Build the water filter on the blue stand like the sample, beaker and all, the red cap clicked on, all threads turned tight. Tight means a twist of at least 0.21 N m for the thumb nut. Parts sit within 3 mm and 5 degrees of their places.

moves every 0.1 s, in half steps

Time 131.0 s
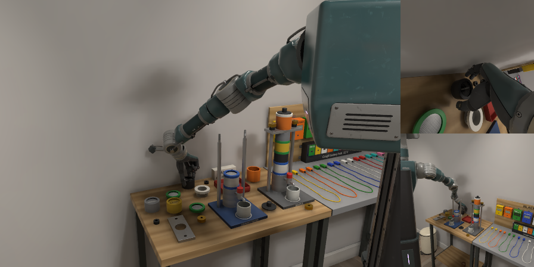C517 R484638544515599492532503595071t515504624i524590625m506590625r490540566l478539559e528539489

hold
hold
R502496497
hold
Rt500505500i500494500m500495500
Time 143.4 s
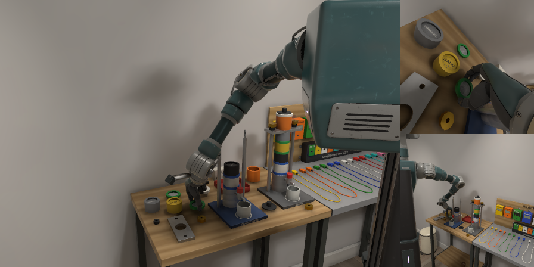C517 R493639498515599504468501595051t515514624i524579625m506580625r490540560l479540554e544532500

R499446504
R499438504t501524495r500501498l500501498
R498428506
R498416509
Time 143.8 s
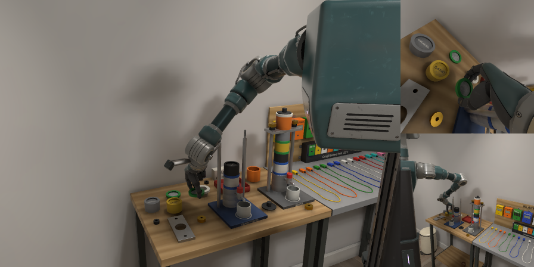C517 R493626500515599504468501595051t515514624i524579625m506580625r491541558l479540552e549525504

R496400512r499501499l500501499
R496386512
R494376513
R496374515t502524496i498489499r500501499l500501499
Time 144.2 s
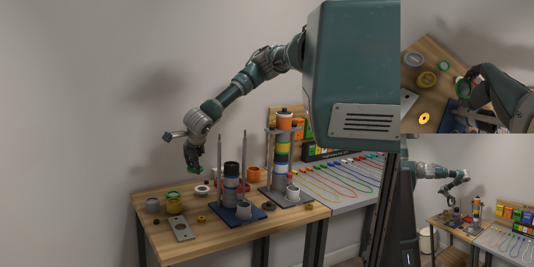C517 R492603503514599504467501595051t515514624i524579625m506580625r490541557l478541552e558515507

R496376515
R499380514
R509394517
R524414519
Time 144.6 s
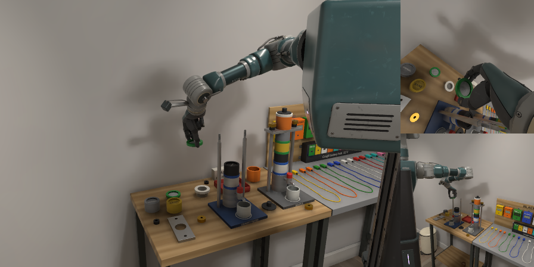C517 R493580507514599505467500594051t516514624i524579625m506580625r490542556l478542551e567508509

R544434525500498500500
R566452529
R583466530500494500500
R591478526500488500500
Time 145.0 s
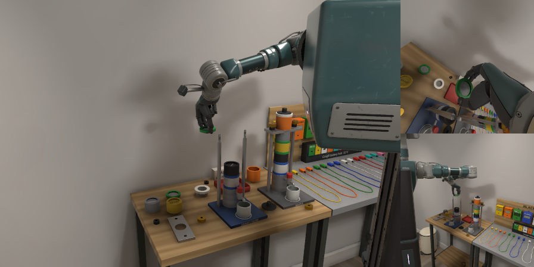C517 R506571513514599505464500593051t516514624i524579625m506580625r490542556l478542551e585505507

R585490518500486500500
R569506506500488500500
R551530490501492498500
R539556477501494498500
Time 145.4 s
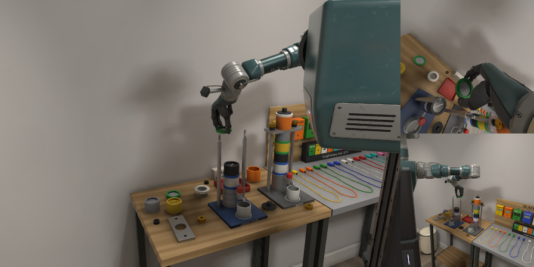C517 R520574514514599507457499590051t516514624i524579625m506580625r490542556l478542551e602502502

R529574467
R522582459
R519578459
R516568464
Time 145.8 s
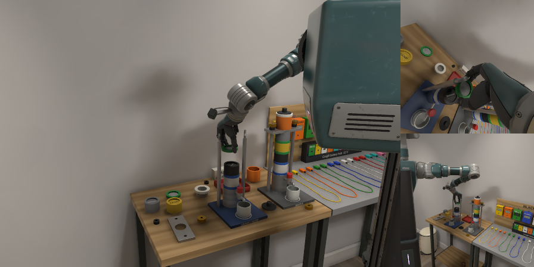C517 R524590506514599507456500590051t516514624i524579625m506580625r490542556l478542551e598502504

R512554471
R508542481
R506526489
hold
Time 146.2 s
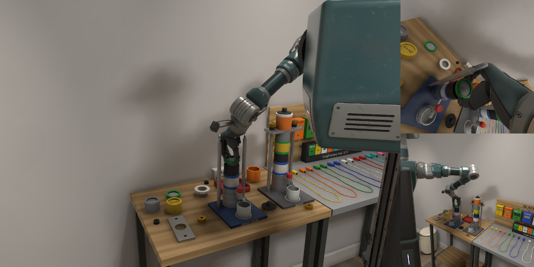C517 R525598503514599507457500590051t516514624i524579625m506580625r490542556l478542551e593504505

hold
hold
R501500496499500502500t500524495i499488498r500501499
R499502494498500503500
R501506496499500504500
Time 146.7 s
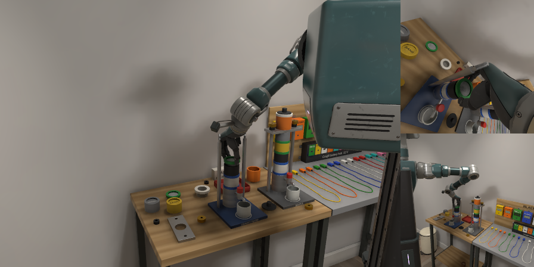C517 R525598503513599506457500590051t515514624i524579625m506580625r490543556l478542551e593504505

R502510497
R502514497
R500514497
hold
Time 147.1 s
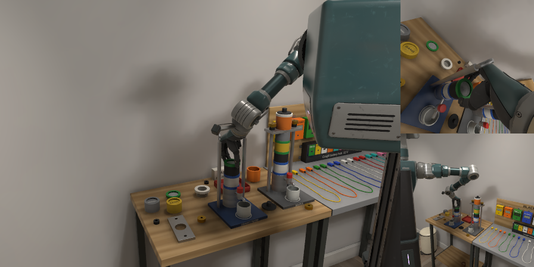C517 R525601503512599506457500590051t514514624i524579625m506580625r490543556l478542551e592504506

hold
R501502498
Rt503524496
hold
Rt502512499i500495500m500494499
Rt499500500i500499500m500499500
R501500498t500499500i500501500m500501500
Rt500499500i500502500m500502500
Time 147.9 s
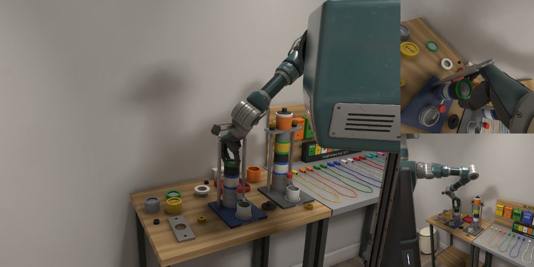C517 R525601503512599506457500590054t514511624i524580625m506580625r490543556l478542551e592504506

Rt500499500i500502500m500503500
Rt500498500i500503500m500503500
Rt501492500i500508500m500508500r500499504l501498502
Ri500508500r500499503l500499503
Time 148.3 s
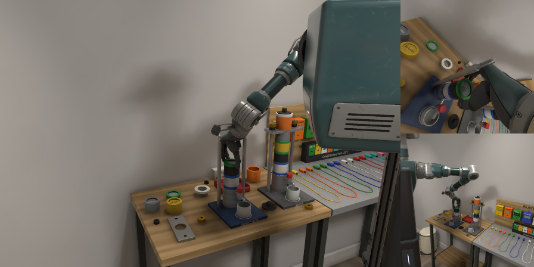C517 R525601503512599506457500590065t514507624i524586625m506587625r490542557l478541552e591504506

Rt501495500r500498507l501498506
Rr500499504l500499503
Rl501498503
Rr500500502l501499503
hold
Rr500500502l500500502
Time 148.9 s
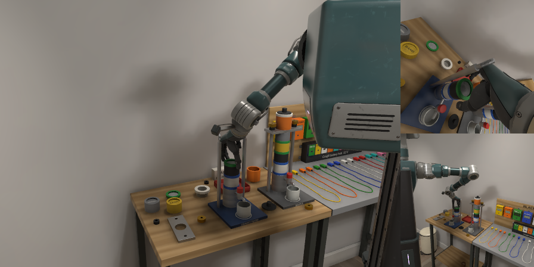C517 R525601503512599506457500590071t515503624i524589625m506590625r490541564l479539558e591504506

R500490497r500500502
R501476498l500500501
R500460500
R500448500
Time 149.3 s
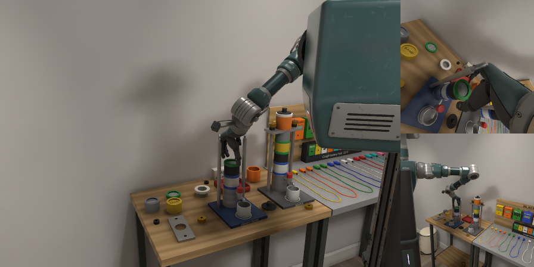C517 R525597503512599506457500590071t515503624i524589625m506590625r490541565l479539559e594503505

R496446502
R494452501500502500500
R478460498500506500500
R458462492501510498500
